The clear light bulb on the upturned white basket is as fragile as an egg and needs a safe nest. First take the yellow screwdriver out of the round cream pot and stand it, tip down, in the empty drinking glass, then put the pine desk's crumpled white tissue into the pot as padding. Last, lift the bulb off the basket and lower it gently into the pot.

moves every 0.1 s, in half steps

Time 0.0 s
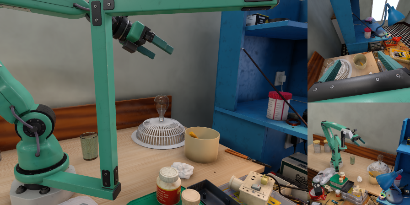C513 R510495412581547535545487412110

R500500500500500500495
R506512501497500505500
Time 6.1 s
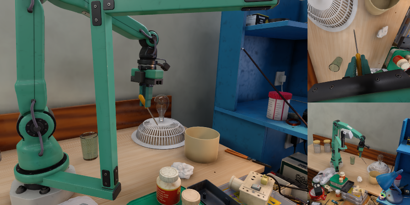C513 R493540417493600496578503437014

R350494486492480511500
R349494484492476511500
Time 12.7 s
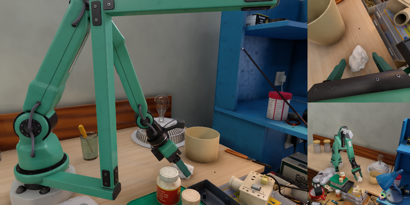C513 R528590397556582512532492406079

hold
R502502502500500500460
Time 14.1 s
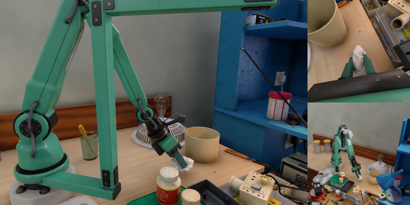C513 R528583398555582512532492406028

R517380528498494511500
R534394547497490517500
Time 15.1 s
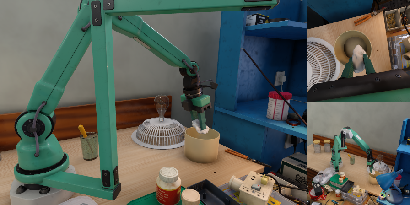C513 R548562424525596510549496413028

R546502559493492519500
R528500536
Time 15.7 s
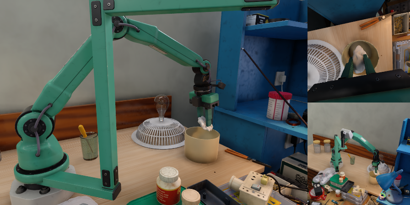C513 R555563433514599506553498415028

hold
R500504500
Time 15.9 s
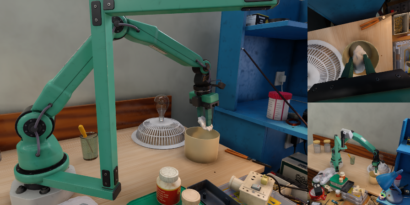C513 R555563433514599506553498415028

R500520500499500504500
R500544500497500509500
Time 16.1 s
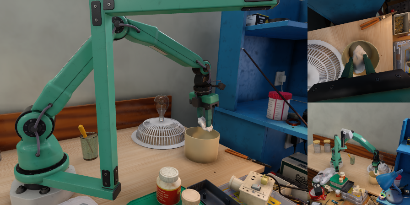C513 R555563433514599506553498415028

R500576502494500513500
R501600504493498517500
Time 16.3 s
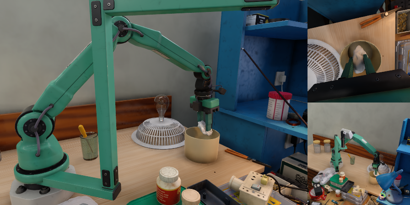C513 R555570434510599504553499415028

R501616504491498520500
R501614504493498517500
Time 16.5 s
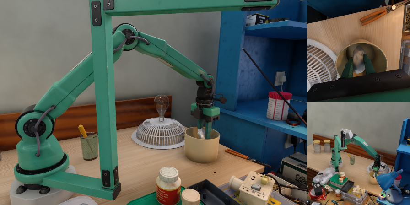C513 R555576434506600503553499415028

R501600504494500513500
R500576502497500507526
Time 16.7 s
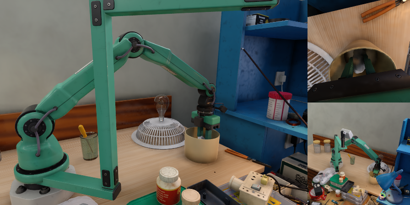C513 R555586434501600500554500416028

R502548502
hold
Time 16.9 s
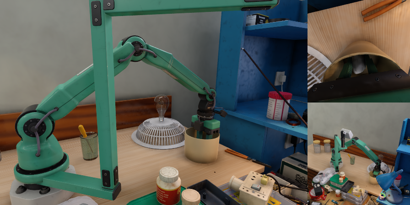C513 R556590434500600500554500416046

hold
R500504500
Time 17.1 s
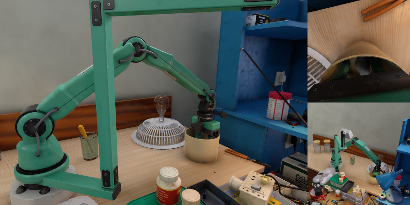C513 R556591434500600500554500416054

hold
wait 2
R500480500502500498500
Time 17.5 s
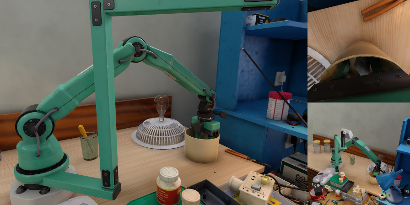C513 R556591434500600500554500416054

R500456498503500493500
R500420498504500489500
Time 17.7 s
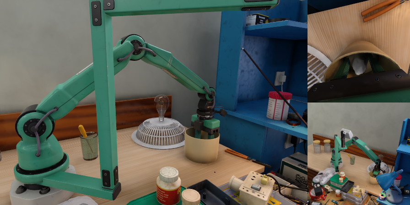C513 R555587434502600501554500416054

R499392496506500485500
R496372499507500483500
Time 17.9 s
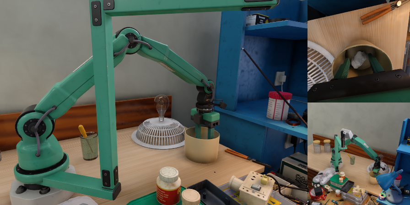C513 R556579434506600503554499416054

R488364502509498480506
R470366517510496476500
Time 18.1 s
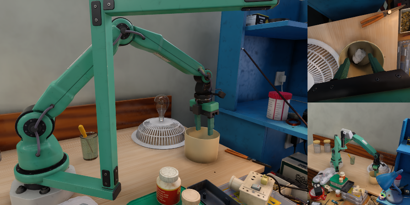C513 R555568434511599505554498416060

R453374532514490471512
R435384547515486469500
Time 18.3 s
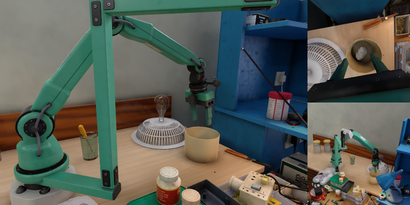C513 R551559437519598509556497417067

R424394557517482467507
R415402565519480467500
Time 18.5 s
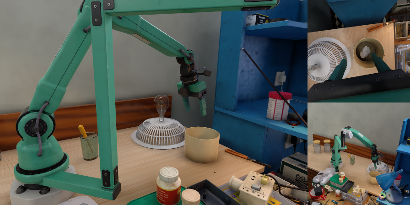C513 R545551441527595514559496420074

R412404569519478467507
R408406570521478466500
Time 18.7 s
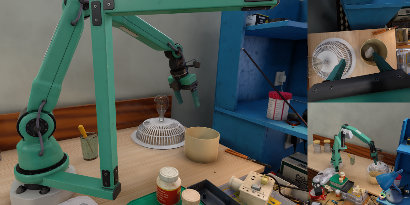C513 R539543446534592521563494423081

R406410572523476466506
R403424575525476466500
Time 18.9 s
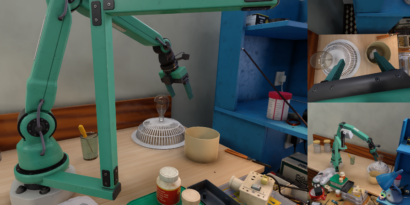C513 R532536451541587529567493426087

R398444580527474467503
R396482580527472467500
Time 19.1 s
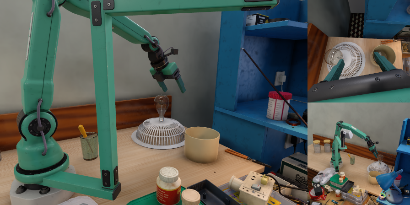C513 R524532457546580538572491431090

R398520580527472469500
R408558570524474474500
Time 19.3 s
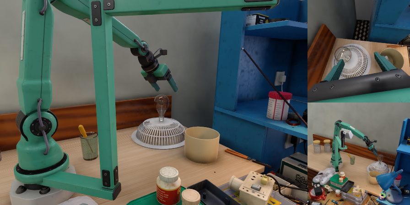C513 R516534463549573547576490436090

R421580560523478478500
R438578545518484485500
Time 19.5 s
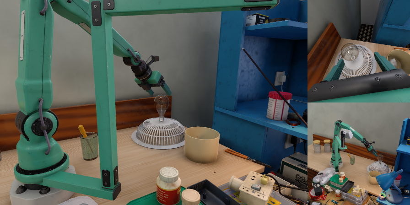C513 R511540467551568554579489439090

R455566532513488490500
R473542521
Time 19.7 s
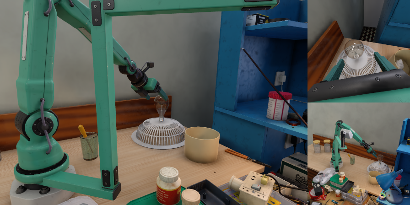C513 R507545469551564557580489441090

R486522510504496497500
hold
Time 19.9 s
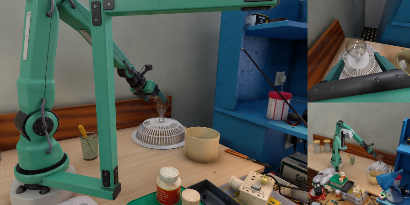C513 R506547470551563558581489442090

hold
hold
hold
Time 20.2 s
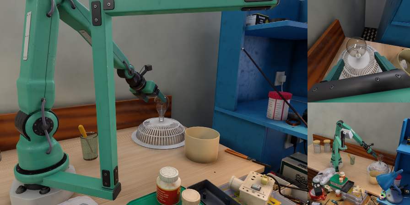C513 R506547470551563559581489442090

R508514511
R518528523500500500497
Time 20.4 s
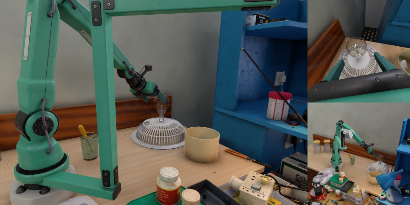C513 R506548471551563559581489442090

R531546538
R540558546
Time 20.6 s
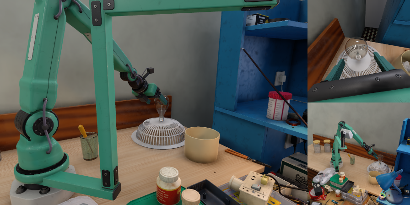C513 R509551474550563559581489442087

R540560546502500500497
R537556542
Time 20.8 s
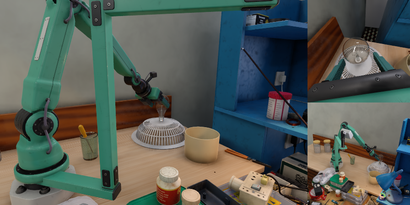C513 R511555477550563559581489442084

R532546535502500500497
R527538530
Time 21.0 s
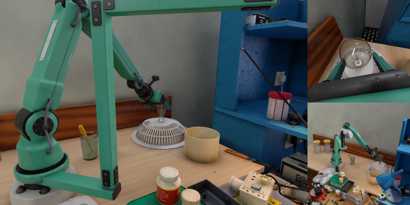C513 R514559480551563559581489442081

R517526519500500500500
hold
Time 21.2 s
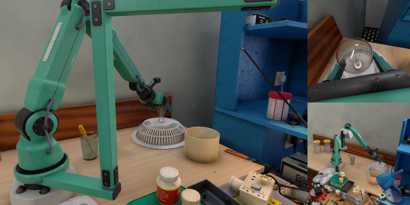C513 R516562482551563559581489442081

hold
R502502502500500500497
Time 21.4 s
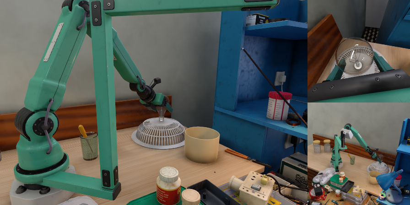C513 R516562482551563559581489442081

hold
R500500500500500500497
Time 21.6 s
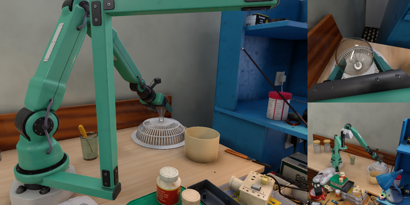C513 R516562482551563559581489442078

hold
R500500500500500500497
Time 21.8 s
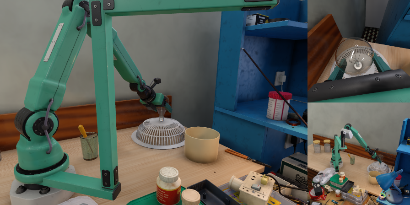C513 R516562482551563559581489442072

hold
R500500500500500500497
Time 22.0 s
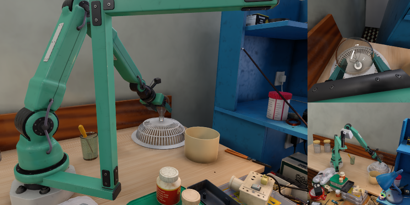C513 R516562482551563559581489442072

hold
R500500500500500500497
hold
R500500500500500500497
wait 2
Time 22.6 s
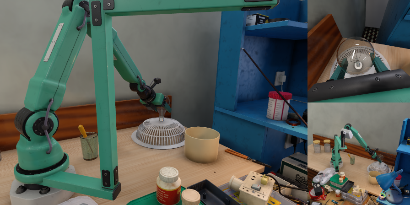C513 R516562482551563559581489442067

R492482491
R487464480
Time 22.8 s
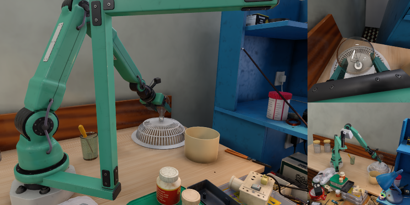C513 R516562482551563559581489442067

R492448463500504500500
R507444444500508500500
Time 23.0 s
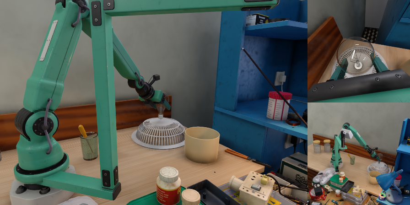C513 R515557479551563558580489441067

R535454429500516500500
R563468417500522500500
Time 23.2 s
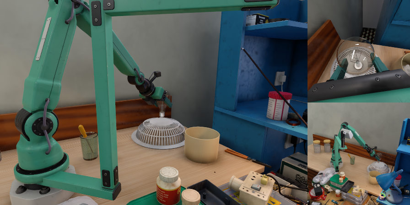C513 R517553474554563556578489438067

R584478409498526500500
R598478405498528500500
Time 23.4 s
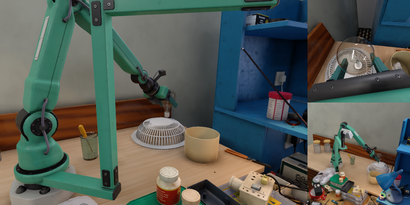C513 R524552467557563552574489433067

R605472400496530503500
R609468397496530503500
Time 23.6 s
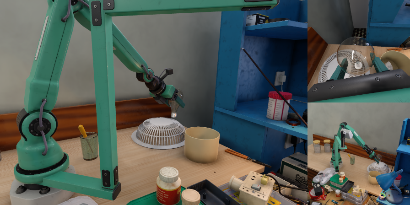C513 R530550462560564549570489429067

R612476392496530503500
R614492390496530503500
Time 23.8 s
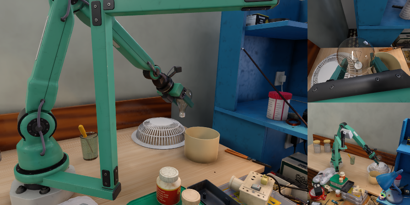C513 R538548454563565543564489424067

R610510393496530503500
R605524398496528503500
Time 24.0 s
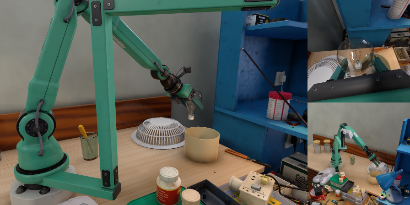C513 R549548444566566536556489418067

R587526415498522502500
R568524432498516502500
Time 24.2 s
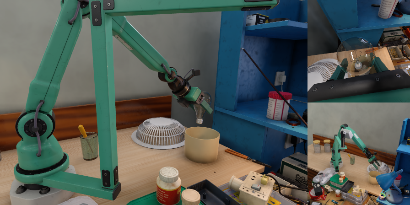C513 R556551438567567532551489415067

R542516457
R522508474498506500500
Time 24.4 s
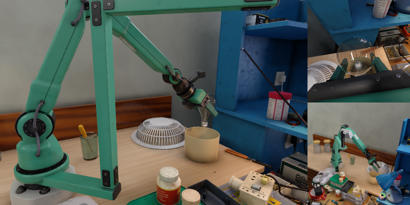C513 R559552435568567530549489414067

R508504489500502500500
hold
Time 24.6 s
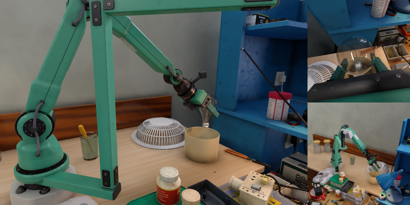C513 R559552434568567530549489413067

hold
hold
R498508498495500507500
